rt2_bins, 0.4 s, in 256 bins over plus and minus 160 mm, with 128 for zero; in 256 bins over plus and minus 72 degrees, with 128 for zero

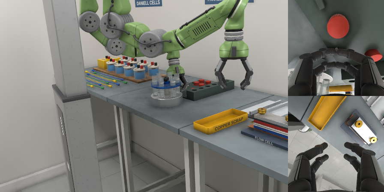R 338 -527 205, 0 0 -100, 79 -61 0, 42, tips 19 -28 146, 18 29 146, -18 29 147, -18 -29 147. L 449 65 12, -8 -33 -94, 98 -22 0, 1, tips 18 9 130, 18 -8 131, -18 -6 130, -18 6 130. Base. Camera -345 -1391 508, 36 89 -29, 91 -40 -8

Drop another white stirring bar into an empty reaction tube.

0 128 128 128 128 128 128 170 128 128 128 128 128 128 128 128 128 128 128 128 129 128 166 128 128 129 255 128 129 129 128 127 129 128 127 129 128 129 129 128 128 128
